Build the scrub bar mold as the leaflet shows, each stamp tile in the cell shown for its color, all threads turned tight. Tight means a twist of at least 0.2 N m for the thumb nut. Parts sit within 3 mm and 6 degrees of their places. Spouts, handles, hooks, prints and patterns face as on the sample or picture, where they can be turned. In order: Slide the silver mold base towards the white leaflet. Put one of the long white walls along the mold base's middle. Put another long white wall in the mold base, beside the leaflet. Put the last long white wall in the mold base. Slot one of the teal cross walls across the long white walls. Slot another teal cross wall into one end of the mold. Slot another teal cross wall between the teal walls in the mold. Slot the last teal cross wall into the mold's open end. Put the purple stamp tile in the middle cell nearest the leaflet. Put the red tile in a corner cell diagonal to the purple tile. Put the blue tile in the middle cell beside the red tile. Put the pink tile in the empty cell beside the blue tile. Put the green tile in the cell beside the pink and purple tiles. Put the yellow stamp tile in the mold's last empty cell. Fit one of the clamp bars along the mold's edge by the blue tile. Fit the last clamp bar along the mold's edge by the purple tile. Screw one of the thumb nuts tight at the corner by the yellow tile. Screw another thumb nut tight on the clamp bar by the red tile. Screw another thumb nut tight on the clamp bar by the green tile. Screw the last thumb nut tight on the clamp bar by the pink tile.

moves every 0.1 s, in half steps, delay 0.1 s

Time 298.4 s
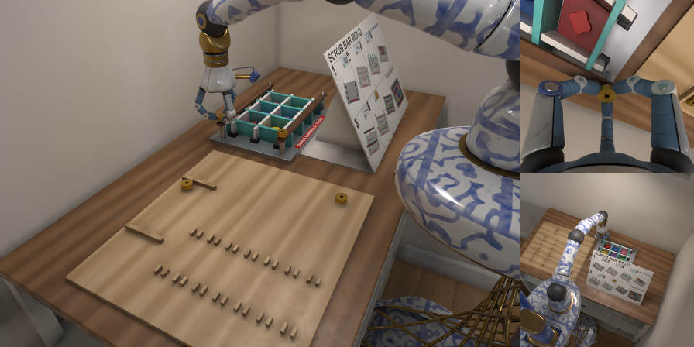C536 R473616466500600500445500416020t500481632i516508632m485509631e534524419

R500496498500606500500
R500496498500606500500e490508484
R500496500498606500500
R498496499500606502500
R500498500500608500500
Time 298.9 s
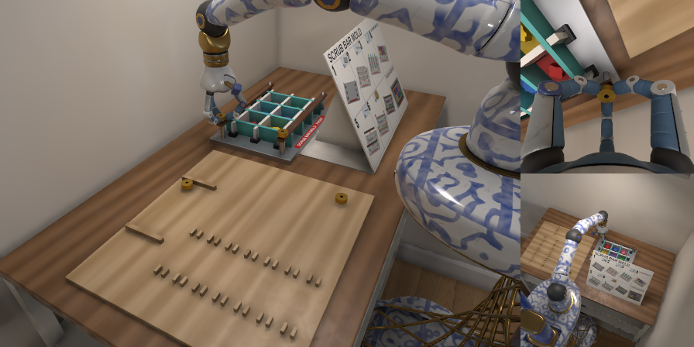C536 R473616466500600500400500504020t500481632i516508632m484509631e531526416

R500498498498606500500
R500498498500606500500e491512486
R500496500500606500500
R500496500500606500500t500504498i495499497m506496496
R500498500500608500500
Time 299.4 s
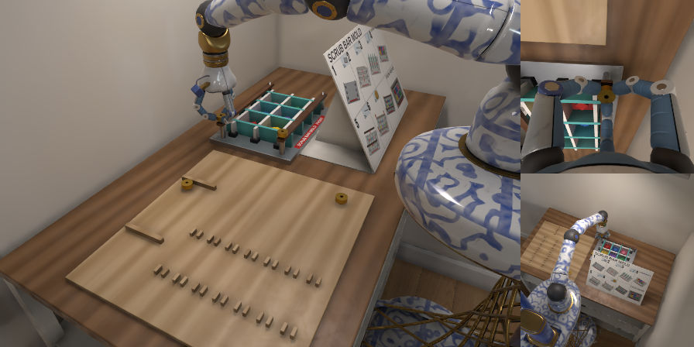C536 R473616466500600500451500587020t500482632i515508632m483510632e530528413

R500498498500606500500
R500498498500606500500e495510487
R500498498498606500500
R500498498500606500500
R500498498500600500500t500501499i496499498m504496497
